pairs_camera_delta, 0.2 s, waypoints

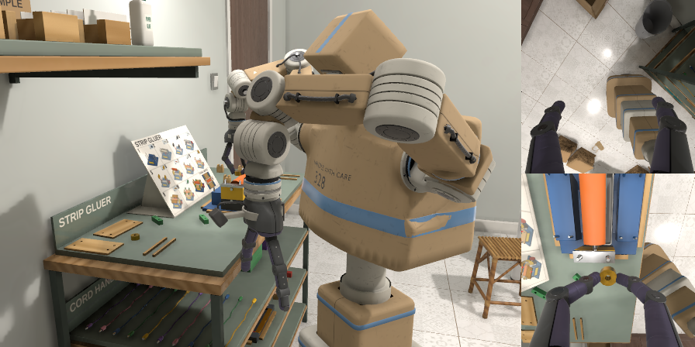R -78 -10 1596, 1 97 24, 95 7 -31, 19, tips 0 -18 145, 0 17 145. L 4 180 766, 1 97 24, -42 -21 88, 126, tips 0 75 146, 0 -74 147. Base. Camera 1354, -1 -97 -24

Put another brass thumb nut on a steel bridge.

R: position x=+1 y=-2 z=+3 rotation rx=-0.2 ry=-17.9 rz=-4.5 grip=-15 thumb thumb_x=+0 thumb_y=+20 thumb_z=-8 index index_x=+0 index_y=-27 index_z=-13 | L: position x=+0 y=+0 z=+0 | base forward=+0 left=+0 turn_left=+0.0
